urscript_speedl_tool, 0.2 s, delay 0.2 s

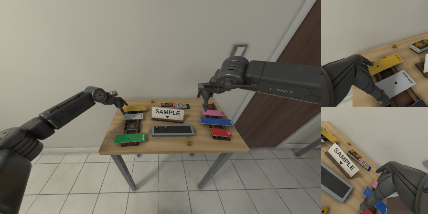R 189 297 393, 0 100 0, -2 0 100, 61, tips 13 -11 103, 13 89 104, 5 37 63, -8 33 55, -18 33 50. L -219 435 509, 48 87 -9, 7 -14 -99, 61, tips 13 11 103, 13 -89 104, 5 -37 62, -9 -34 56, -18 -33 50. Base. Camera 506, 0 64 77, 100 0 0

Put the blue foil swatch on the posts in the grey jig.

speedl(in_tool([-0.002, -0.001, 0.000, 0.00, 0.00, 0.00]), a=5) # right
rq_move(62) # right
set_thumb([0.000, 0.000, 0.000]) # right
set_index([0.000, 0.000, 0.000]) # right
set_middle([0.000, 0.000, 0.000]) # right
set_ring([0.000, 0.000, 0.000]) # right
set_little([0.000, 0.000, 0.000]) # right
speedl(in_tool([0.059, -0.066, -0.068, 0.23, -0.41, 0.02]), a=5) # left
rq_move(62) # left
set_thumb([0.000, 0.000, 0.000]) # left
set_index([0.000, 0.000, 0.000]) # left
set_middle([0.000, 0.000, 0.000]) # left
set_ring([0.000, 0.000, 0.000]) # left
set_little([0.000, 0.000, 0.000]) # left
set_base([0.000, 0.000, 0.00])
